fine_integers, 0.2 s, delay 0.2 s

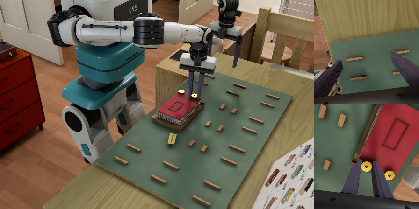R 384 74 76, 0 0 -100, -97 -26 0, 23. L 375 343 106, 0 0 -100, 100 -1 0, 117. Base. Camera 863 -970 844, -43 69 -58, 84 54 1
38436,7361,7570,24885,-19118,-52,2333,37451,34263,10559,-22320,-22045,-12,11678,0,0,0

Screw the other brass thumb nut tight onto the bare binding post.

38507,7334,7564,13415,-28379,-9,1324,37428,34263,10548,-22323,-22047,-10,11678,6,2,-5
